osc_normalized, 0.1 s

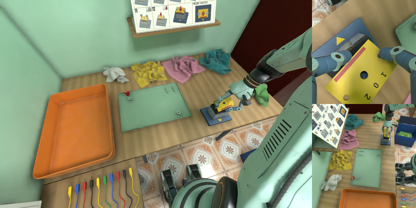R 329 -196 114, -3 35 -93, 86 49 16, 42, tips 0 -29 145, 30 16 147, -20 12 144. Base. Camera 47 198 633, 55 -10 -83, -18 -98 0

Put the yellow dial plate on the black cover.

[-0.001, -0.002, -0.004, 0.020, 0.003, -0.010, 0.62, 0.000, 0.000, 0.000, 0.000, 0.000, 0.000, 0.000, 0.000, 0.000, 0.000, 0.000, 0.000]
